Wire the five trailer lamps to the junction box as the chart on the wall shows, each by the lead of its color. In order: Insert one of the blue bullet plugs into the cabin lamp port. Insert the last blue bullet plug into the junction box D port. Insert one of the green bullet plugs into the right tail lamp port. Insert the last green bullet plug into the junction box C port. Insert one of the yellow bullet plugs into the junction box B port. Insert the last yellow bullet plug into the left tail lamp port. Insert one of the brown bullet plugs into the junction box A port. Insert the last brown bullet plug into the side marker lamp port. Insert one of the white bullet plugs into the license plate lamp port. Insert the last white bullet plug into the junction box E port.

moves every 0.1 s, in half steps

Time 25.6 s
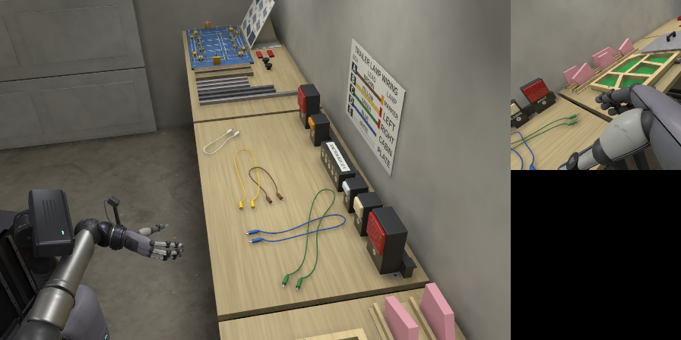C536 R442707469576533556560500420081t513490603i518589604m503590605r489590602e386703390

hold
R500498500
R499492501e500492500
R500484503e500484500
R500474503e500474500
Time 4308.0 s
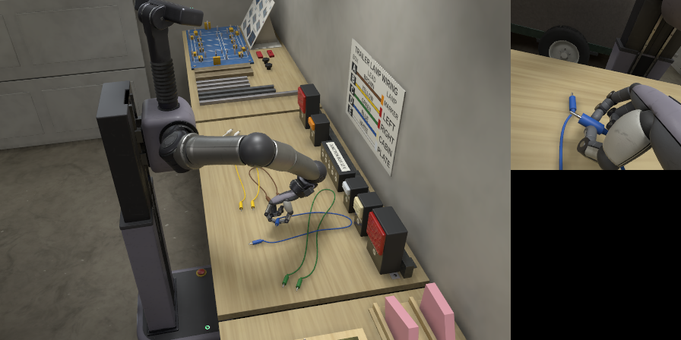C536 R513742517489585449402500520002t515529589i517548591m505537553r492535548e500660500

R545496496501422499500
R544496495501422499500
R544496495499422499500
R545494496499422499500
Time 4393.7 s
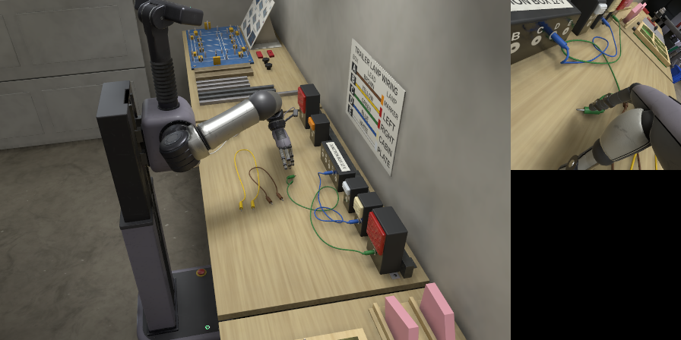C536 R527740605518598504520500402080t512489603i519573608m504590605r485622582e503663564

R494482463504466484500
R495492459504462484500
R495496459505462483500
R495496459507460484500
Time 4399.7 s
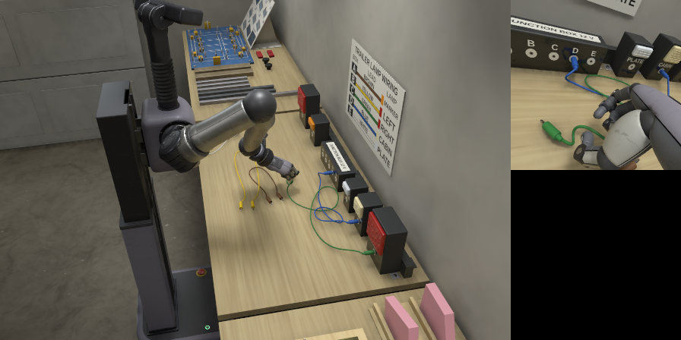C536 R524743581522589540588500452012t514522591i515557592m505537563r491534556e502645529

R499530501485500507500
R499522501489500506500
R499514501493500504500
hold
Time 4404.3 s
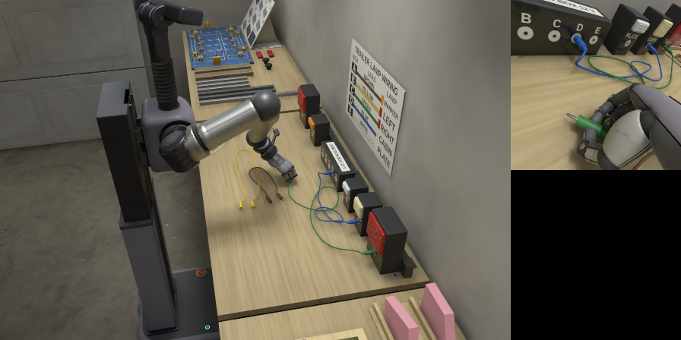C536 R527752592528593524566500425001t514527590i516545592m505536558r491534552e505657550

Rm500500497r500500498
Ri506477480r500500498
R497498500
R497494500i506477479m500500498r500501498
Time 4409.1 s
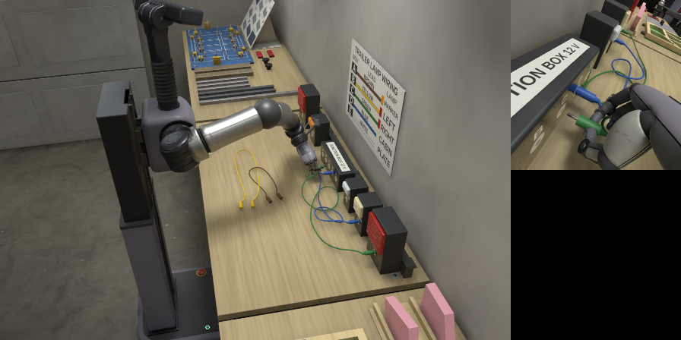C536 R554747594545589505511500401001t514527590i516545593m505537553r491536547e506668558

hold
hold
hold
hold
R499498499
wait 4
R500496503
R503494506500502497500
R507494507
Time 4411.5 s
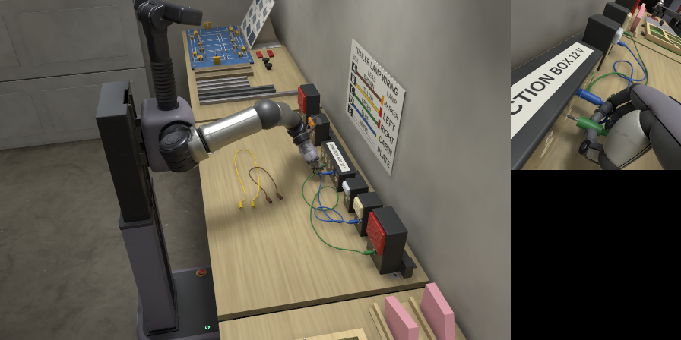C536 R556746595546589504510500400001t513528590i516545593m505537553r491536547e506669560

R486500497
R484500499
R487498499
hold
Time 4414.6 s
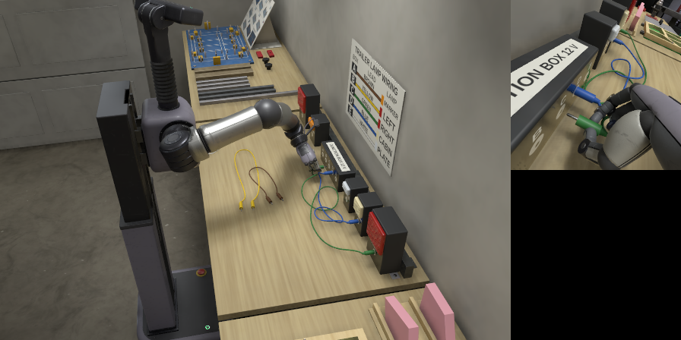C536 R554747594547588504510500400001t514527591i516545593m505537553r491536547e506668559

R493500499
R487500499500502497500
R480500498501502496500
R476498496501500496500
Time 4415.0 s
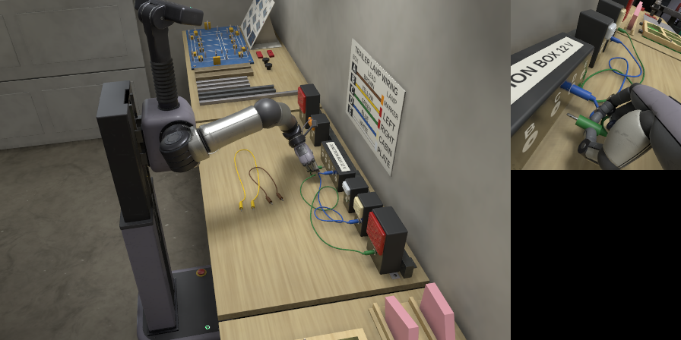C536 R552747593548587504509500400001t514527591i516545593m505537553r491536547e506667559

R482498496501500496500
hold
hold
hold
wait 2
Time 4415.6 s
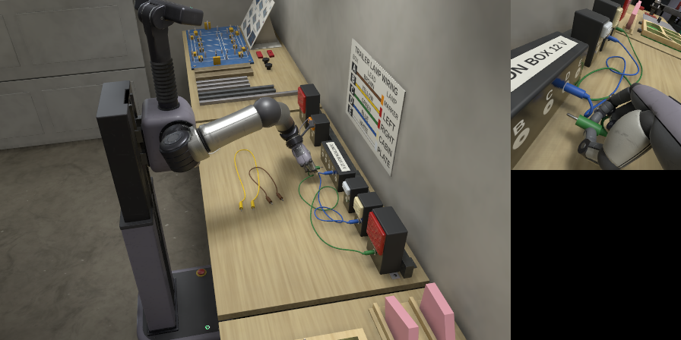C536 R550747593550587505509500400001t514527591i516545593m505537553r491536547e506666558

R506498503499498504500
R516496507
R521496507499496507500
R521496507
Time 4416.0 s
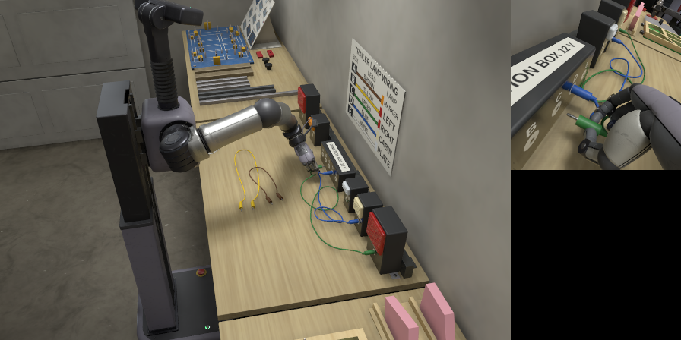C536 R553747594547588505511500401001t514527591i516545593m505537553r491536547e506667558

R518498504
R516498504
R511498503
R509498503
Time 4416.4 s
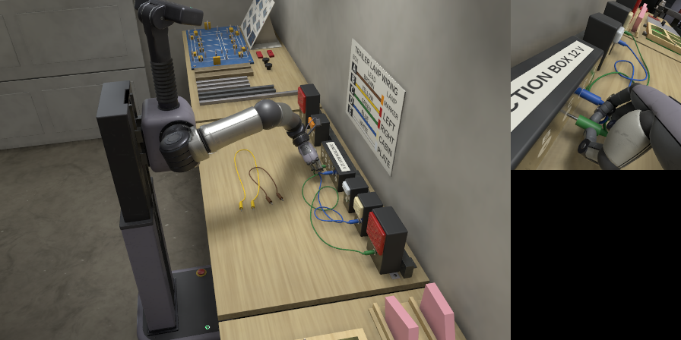C536 R556747594546589505511500401001t514527591i516545593m505537553r491536547e506669559

R506498503
R506498503
hold
hold
hold
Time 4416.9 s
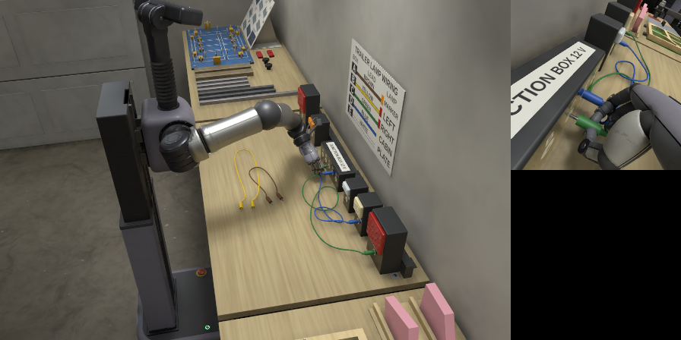C536 R556747594546589505511500401001t514528590i516545593m505537553r491536547e506669559

R494498500
R487498499
R483498497
R482498499
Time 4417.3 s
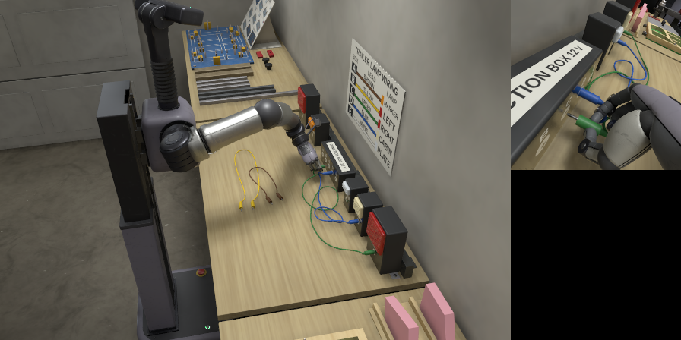C536 R555746594546589505511500401001t514528591i516545593m505537553r491536547e506668559

R487498499
hold
hold
hold
R501496501500502503500
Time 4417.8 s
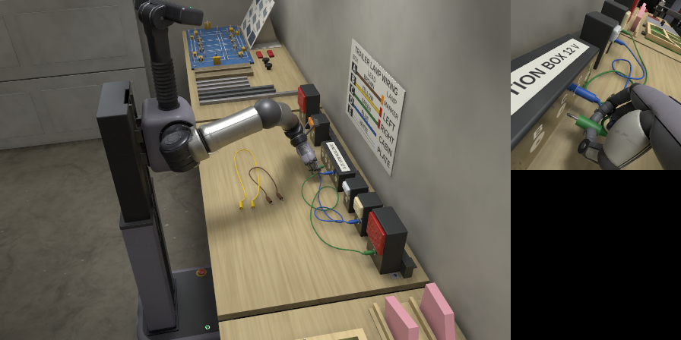C536 R554746594546589505511500401001t514528591i516545593m505537553r491536547e506668558

R504496501499502504500
R509496503
R510498501
R510498501
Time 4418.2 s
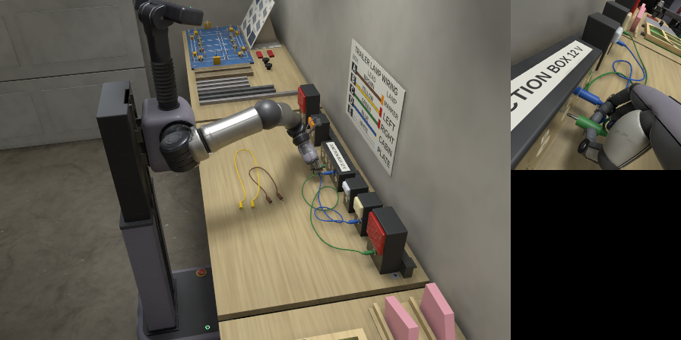C536 R555746594544590504510500401001t514528591i516545593m505537553r491536547e506669559

R509498503
R506498503
R506496503
hold
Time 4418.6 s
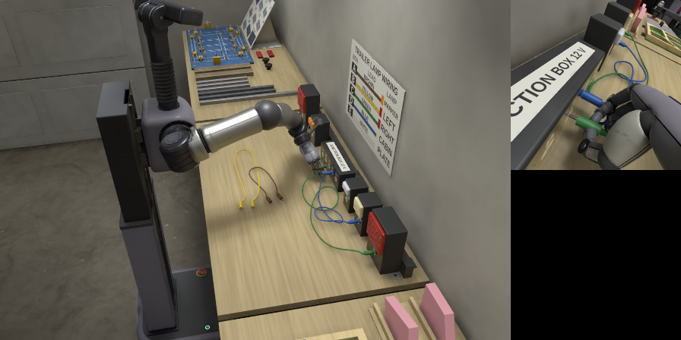C536 R556746594544590504510500401001t514528590i516545593m505537553r491536547e506669559

hold
R503498503
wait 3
R494498500
R487498499
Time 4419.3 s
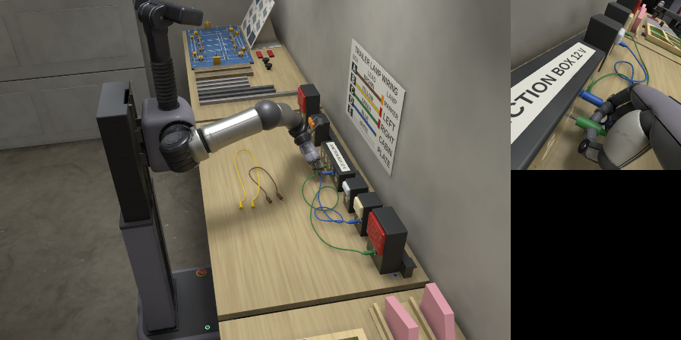C536 R556746594544590504510500401001t514528590i516545593m505537553r491536547e506669559

R482498499
R482496499
R487498499
hold
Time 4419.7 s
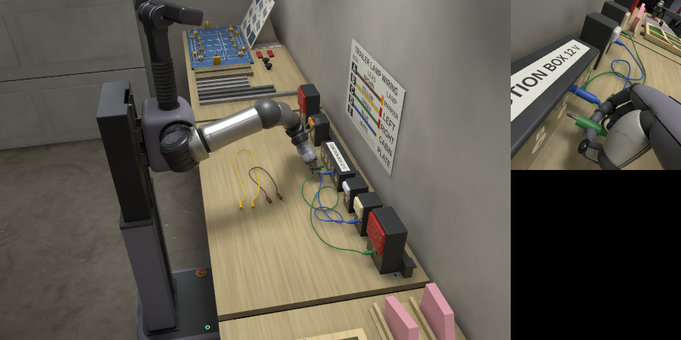C536 R554746594545589504510500401001t514528590i516545593m505537553r491536547e506668559

hold
R499498499
Ri507475477
hold
R500500500501500499500
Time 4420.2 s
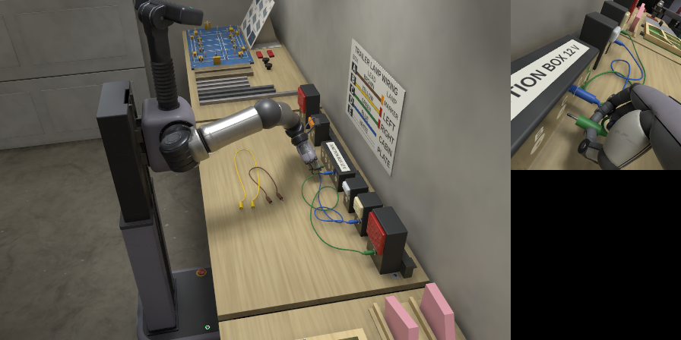C536 R554746594544589504510500401001t514528590i515545593m505537553r491536547e506668559

R501504499501500496500
R507504498
R510502498501500496500
R510500501
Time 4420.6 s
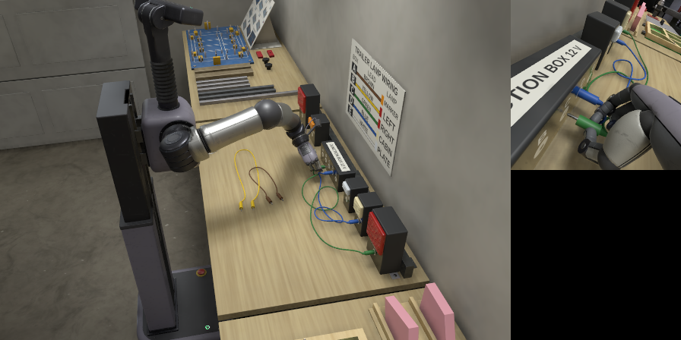C536 R555747594546588505510500401001t514528590i515545593m505537553r491536547e507668558

R509498503
R507498501
R507498501
hold
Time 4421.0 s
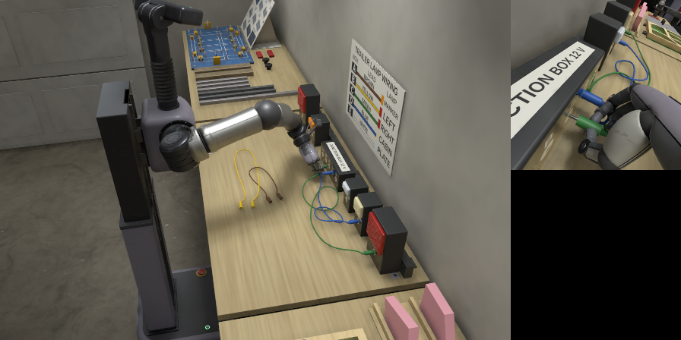C536 R556747594547588505510500401001t513528590i515545593m505537553r491536547e507669559

hold
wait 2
R494498497
R487498496
R482498496
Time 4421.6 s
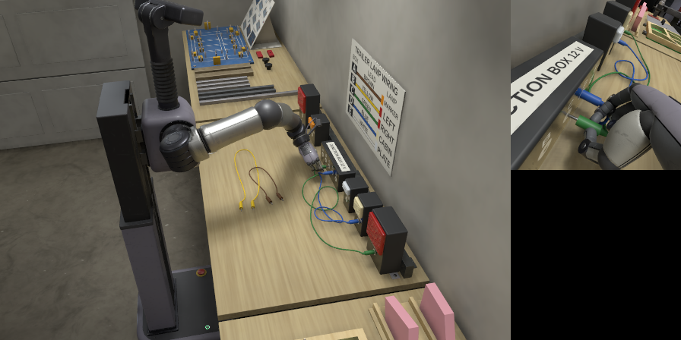C536 R556747594547588505510500401001t513528591i515545593m505537553r491536547e507669559

R483498497
R487498499
hold
hold
hold
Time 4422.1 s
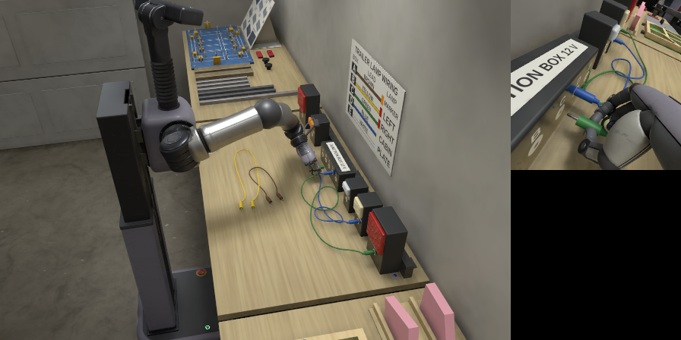C536 R554747593547588505510500401001t514528591i515545593m505537553r491536547e507668558

R494500500499498499500
R489500500499498496500
R482500499
R476500496500500494500
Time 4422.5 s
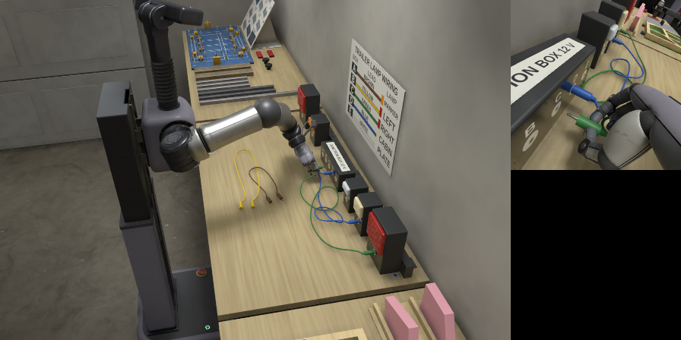C536 R552747593548587505511500401001t514528591i515545593m505537553r491536547e506667558

R480498498
hold
hold
hold
R509498503500500503500
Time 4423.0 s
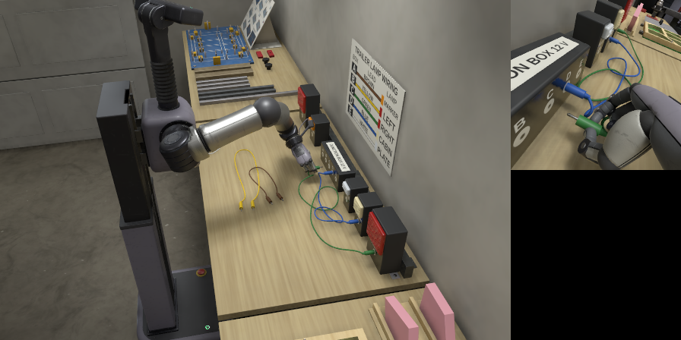C536 R550747593550587505511500401001t514528591i515545593m505537553r491536547e506666558

R517498505500498506500
R521498507500498506500
R521498507501500504500
R518498504500500503500
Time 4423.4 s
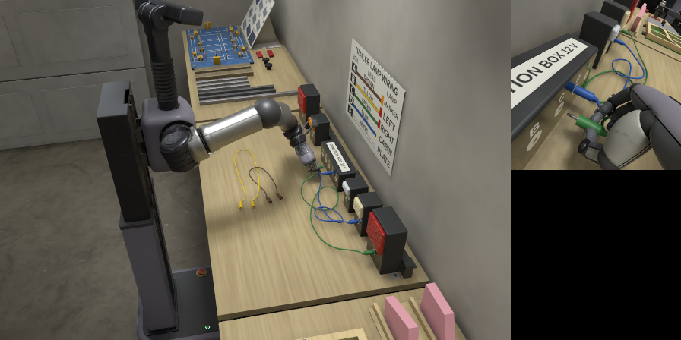C536 R553747594547588506512500401001t514528591i515545593m505537553r491536547e506668558

R514498503
R511498503
R509498503
R507498501
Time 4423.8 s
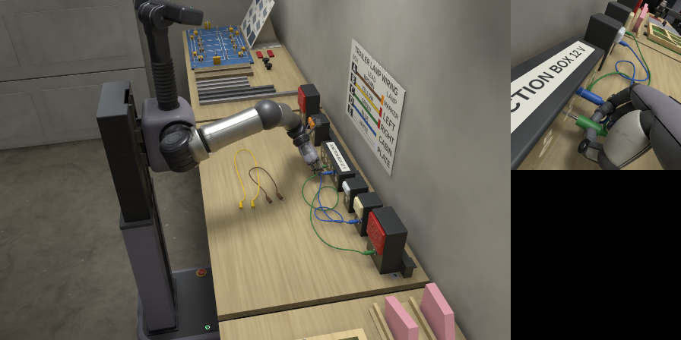C536 R556747594546589505512500401001t514528590i515545593m505537553r491536547e506669559

R506498503
hold
hold
hold
R494498500
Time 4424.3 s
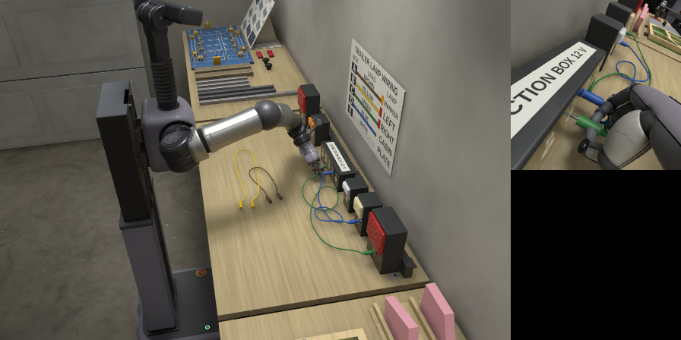C536 R556747594546589505512500401001t514528590i515545593m505537553r491536547e506669559

R487498499
R483500497
R483498497
R487498499
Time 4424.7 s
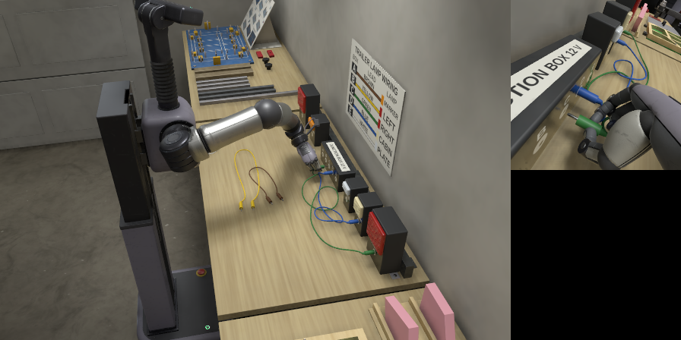C536 R554747594546588506512500401001t514528590i515545593m505537553r491536547e506668558

hold
hold
hold
R501496501
R506494503
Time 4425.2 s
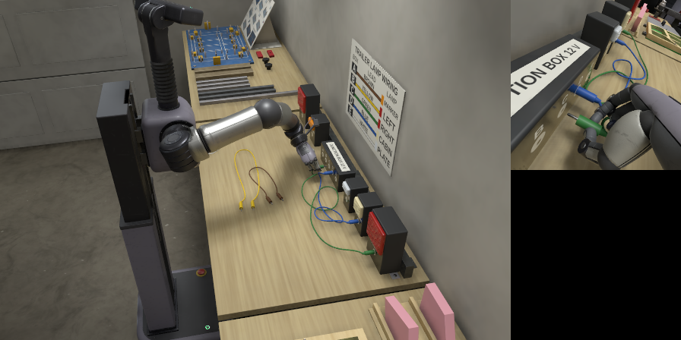C536 R554747594546588506512500401001t514528590i515545593m505537553r491536547e506668558

R509494503
R511496503
R509498503
R507498501
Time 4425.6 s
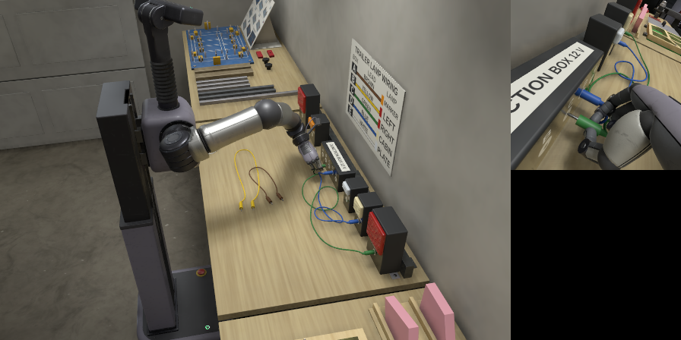C536 R555746594546589505512500401001t514528590i515545593m505537553r491536547e506668559

R507498501
R509498503
R509498503
hold
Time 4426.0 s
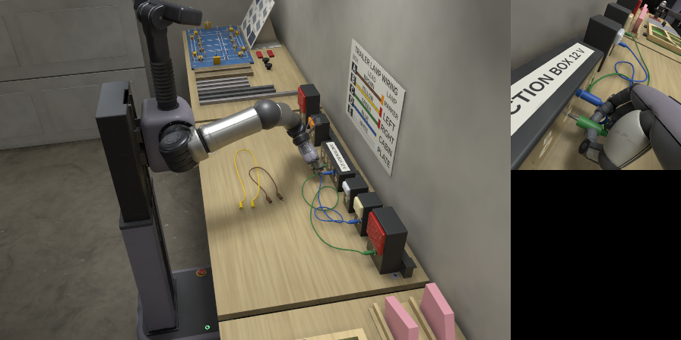C536 R556746594546589505512500401001t513528590i515546593m505537553r491536547e506669559

hold
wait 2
R500500500
R493500499
R487500499
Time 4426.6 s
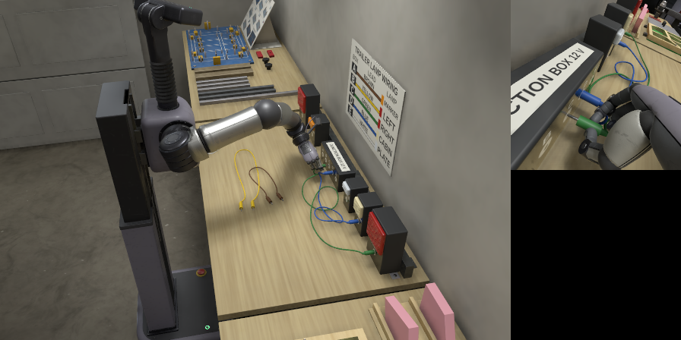C536 R556746594546588506512500401001t513528590i515545593m505537553r491536547e506668559

R484498499
R487498499
hold
hold
